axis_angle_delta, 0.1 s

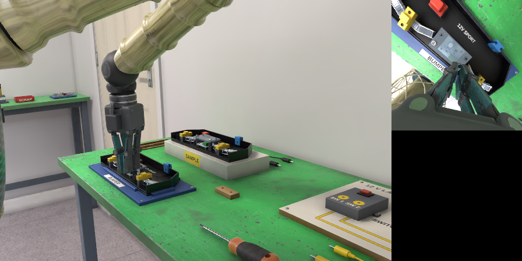R 467 23 57, 1 0 -100, 45 -89 0, 8. Camera 107 -867 350, 52 83 -22, 84 -54 -4

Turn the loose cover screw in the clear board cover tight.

position: -0.2 0.7 0.0; rotation: 0.00 0.00 -1.00 22.0; gripper: 0.0
